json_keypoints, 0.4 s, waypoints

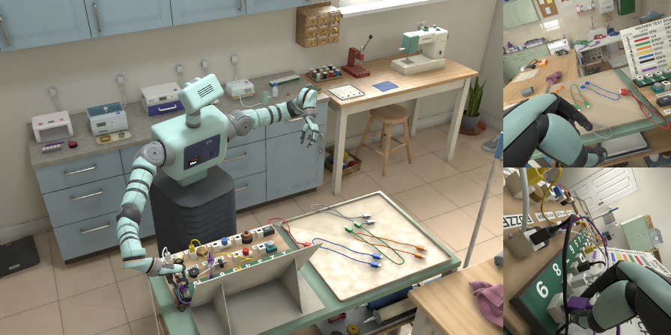R 643 -432 72, 37 13 -92, 27 93 24, 6, tips 12 26 105, 13 52 106, 6 38 53. L 426 330 245, 0 -50 -87, -100 0 0, 16, tips 12 -20 105, 13 -59 105, 5 -37 62. Base. Camera 1728 -954 1320, -66 51 -55, 62 79 -2
{"right": {"points": [598.2, -447.3, 182.7, 639.6, -444.4, 69.3, 646.6, -420.0, 75.5], "thumb": [12.2, 26.0, 104.7], "index": [12.8, 52.0, 106.0], "middle": [5.7, 37.5, 53.1]}, "left": {"points": [425.4, 390.1, 348.7, 407.6, 330.0, 244.8, 443.4, 330.0, 244.9], "thumb": [12.4, -19.7, 104.7], "index": [12.8, -59.4, 105.2], "middle": [5.3, -36.8, 62.4]}, "base": [0.0, 0.0, 0.000]}

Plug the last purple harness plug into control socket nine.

{"right": {"points": [602.0, -440.6, 183.6, 642.3, -442.7, 70.1, 647.5, -423.7, 73.4], "thumb": [13.1, 34.6, 102.8], "index": [13.9, 43.2, 103.8], "middle": [5.7, 37.5, 55.1]}, "left": {"points": [425.2, 390.4, 348.7, 407.3, 330.4, 244.7, 443.3, 330.4, 244.8], "index": [12.2, -59.7, 105.1], "middle": [5.3, -36.1, 62.0]}, "base": [-0.2, -0.6, 0.000]}
